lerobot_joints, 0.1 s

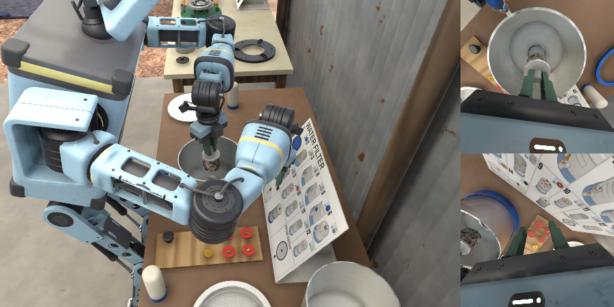R joints 99 31 -83 96 -100 92 16, 502 -134 217, -1 0 -100, 75 -66 -1, 45. L joints 106 13 -96 117 82 -86 58, 332 -3 214, 0 1 -100, 72 69 1, 15. Torso joints 448. Base. Camera 355 -800 962, 3 72 -69, 100 -6 -1
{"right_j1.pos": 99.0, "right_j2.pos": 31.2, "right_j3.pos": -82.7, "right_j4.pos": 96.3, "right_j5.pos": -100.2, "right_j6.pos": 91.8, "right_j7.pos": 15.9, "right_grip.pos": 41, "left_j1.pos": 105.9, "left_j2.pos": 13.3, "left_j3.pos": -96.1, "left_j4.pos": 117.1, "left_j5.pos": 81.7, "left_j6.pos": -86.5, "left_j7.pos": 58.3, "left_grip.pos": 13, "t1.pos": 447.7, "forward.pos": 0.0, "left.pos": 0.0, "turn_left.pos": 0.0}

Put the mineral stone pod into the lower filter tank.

{"right_j1.pos": 99.1, "right_j2.pos": 31.2, "right_j3.pos": -82.6, "right_j4.pos": 96.4, "right_j5.pos": -100.1, "right_j6.pos": 91.9, "right_j7.pos": 16.0, "right_grip.pos": 41, "left_j1.pos": 104.5, "left_j2.pos": 13.3, "left_j3.pos": -98.4, "left_j4.pos": 116.5, "left_j5.pos": 79.2, "left_j6.pos": -84.6, "left_j7.pos": 58.0, "left_grip.pos": 0, "t1.pos": 447.1, "forward.pos": 0.0, "left.pos": 0.0, "turn_left.pos": 0.0}
